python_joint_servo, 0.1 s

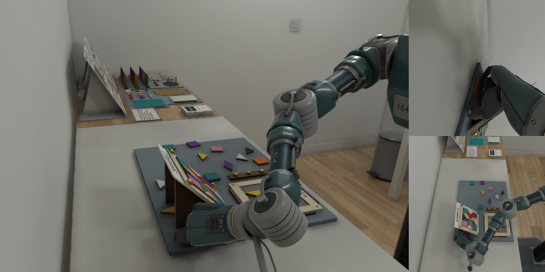R joints 71 -13 -94 43 26 -104 55, 623 25 834, -18 -72 -67, 97 -25 1, 25, tips 16 19 107, 17 75 107, 7 43 74, -10 40 66, -22 40 59. Torso joints 661. Base. Camera 812 570 1287, -30 -88 -37, -95 31 2
arm.servo_j([1.244, -0.221, -1.648, 0.752, 0.451, -1.823, 0.964])
arm.gripper.move(0.025)
arm.move_thumb(0.016, 0.019, 0.107)
arm.move_index(0.017, 0.075, 0.107)
arm.move_middle(0.007, 0.043, 0.074)
arm.move_ring(-0.010, 0.040, 0.066)
arm.move_little(-0.022, 0.040, 0.059)
torso.move(0.661)
base.move(0.000, 0.000, 0.000)

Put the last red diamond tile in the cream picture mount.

arm.gripper.move(0.018)
arm.move_thumb(0.016, 0.024, 0.107)
arm.move_index(0.017, 0.070, 0.107)
arm.move_ring(-0.010, 0.041, 0.066)
